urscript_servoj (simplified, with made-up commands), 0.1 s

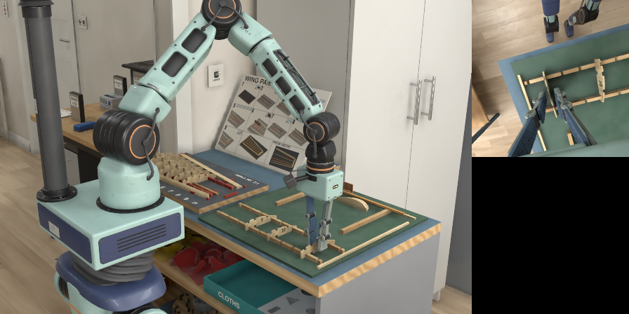R joints -9 46 -49 116 52 43 -74, 405 -221 39, 0 0 -100, -1 100 0, 21. Torso joints 430. Base. Camera -592 -1081 701, 62 72 -33, 76 -65 -1
servoj([-0.1494, 0.7975, -0.8533, 2.0246, 0.9121, 0.7536, -1.2848])
rq_move(216)
set_torso([0.430])
set_base([0.000, 0.000, 0.0000])

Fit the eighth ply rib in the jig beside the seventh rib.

servoj([-0.1633, 0.8089, -0.8728, 2.0241, 0.9301, 0.7665, -1.2904])
rq_move(255)
